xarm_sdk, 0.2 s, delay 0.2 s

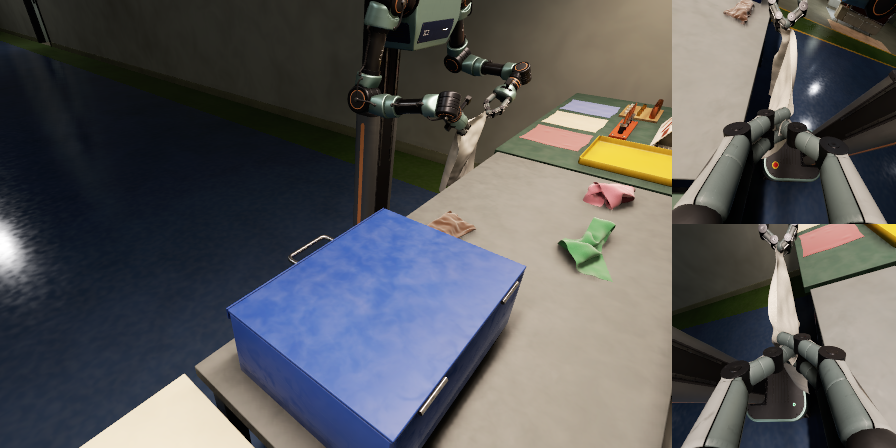R 309 -77 985, -15 82 -55, 97 0 -26, 0, tips 0 3 141, 12 1 146, -12 4 148. L 309 176 986, -15 -83 -54, -97 0 25, 0, tips 0 0 143, 12 -1 147, -12 -1 147. Base. Camera 896 -1427 1458, -56 63 -54, 75 66 0
right.set_servo_cartesian([308.7, -76.7, 985.2, -154.9, -52.4, 69.4])
right.set_gripper_position(0)
right.move_thumb(0.0, 3.4, 141.2)
right.move_index(11.5, 0.6, 145.9)
right.move_middle(-11.5, 4.2, 148.2)
left.set_servo_cartesian([308.6, 175.5, 985.8, 155.0, -53.1, -69.7])
left.set_gripper_position(0)
left.move_thumb(0.0, -0.3, 143.3)
left.move_index(11.5, -1.1, 146.9)
left.move_middle(-11.5, -0.8, 146.9)
base.move(0.0, 0.0, 0.0)

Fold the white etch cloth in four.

right.set_servo_cartesian([361.8, -77.3, 956.1, -168.9, -52.7, 81.0])
right.move_thumb(0.0, 25.0, 125.7)
right.move_index(11.5, -21.3, 132.0)
right.move_middle(-11.5, -22.7, 131.2)
left.set_servo_cartesian([362.5, 175.6, 956.2, 169.3, -53.1, -81.3])
left.move_thumb(0.0, -25.4, 125.6)
left.move_index(11.5, 23.2, 131.4)
left.move_middle(-11.5, 23.5, 131.8)
base.move(0.2, 0.0, 0.0)
